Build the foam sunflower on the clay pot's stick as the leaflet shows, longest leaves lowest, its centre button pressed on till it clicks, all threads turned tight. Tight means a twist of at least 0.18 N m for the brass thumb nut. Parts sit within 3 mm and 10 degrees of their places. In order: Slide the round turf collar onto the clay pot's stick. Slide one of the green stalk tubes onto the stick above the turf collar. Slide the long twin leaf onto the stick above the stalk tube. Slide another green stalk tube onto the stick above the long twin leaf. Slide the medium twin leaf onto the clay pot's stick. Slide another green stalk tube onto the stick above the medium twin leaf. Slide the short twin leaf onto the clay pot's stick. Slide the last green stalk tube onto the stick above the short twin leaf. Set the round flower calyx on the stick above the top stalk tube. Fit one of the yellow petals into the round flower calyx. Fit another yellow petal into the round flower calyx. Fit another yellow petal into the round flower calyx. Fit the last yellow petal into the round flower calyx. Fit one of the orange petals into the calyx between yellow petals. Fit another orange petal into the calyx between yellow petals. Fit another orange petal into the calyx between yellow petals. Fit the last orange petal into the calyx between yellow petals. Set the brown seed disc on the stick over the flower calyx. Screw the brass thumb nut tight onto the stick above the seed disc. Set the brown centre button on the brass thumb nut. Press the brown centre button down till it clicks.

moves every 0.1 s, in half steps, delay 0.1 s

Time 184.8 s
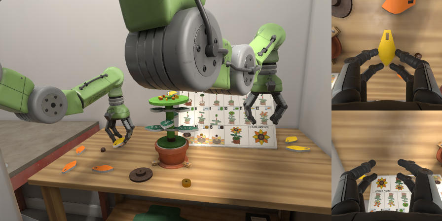C515 R576554411500600500402500522049t518468647i518533647m482532646r482468646e527507353 L445576447500600501404500527034t519525647i518474646m482486644r482515644e414523376

L528398509498518501500
L528392509498518501500
L529386510500520500500
L532384511500520500500
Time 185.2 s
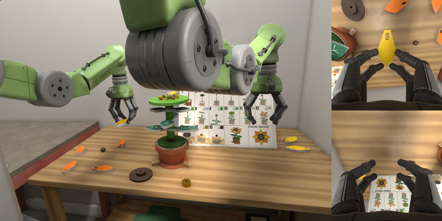C515 R576554411500600500402500522049t518468647i518533647m482532646r482468646e527507353 L451555450500600501408500539034t519525647i518474646m482486644r482515644e418513381

L534386511498520501500
L536396510498522501500
L543410511499524498500
L553424513499528498500
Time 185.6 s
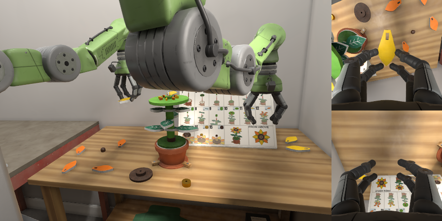C515 R576554411500600500402500522049t518468647i518533647m482532646r482468646e527507353 L458533452500600501415500553034t519525647i518474646m482486644r482515644e423498387

Re501502502 L560438514500530500500e538438533
Re501504502 L567456515500534500500e542446533
Re502504504 L571470515500536500500e544456532
L574484516501536497500e548474535
